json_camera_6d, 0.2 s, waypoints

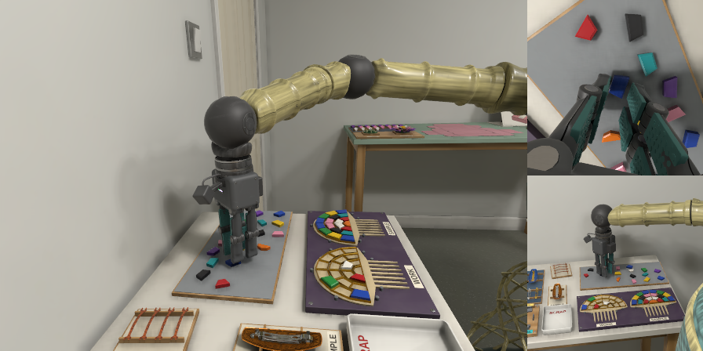R -46 133 597, 4 96 29, -54 -22 81, 23. Camera 338, -4 -96 -29
{"arm": {"position": [-0.046, 0.133, 0.597], "rotation": [-0.839, 0.189, -0.511, -0.543, -0.220, 0.810], "gripper": 0.023}}

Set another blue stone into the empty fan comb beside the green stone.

{"arm": {"position": [-0.046, 0.132, 0.597], "rotation": [-0.839, 0.190, -0.510, -0.542, -0.219, 0.811], "gripper": 0.023}}
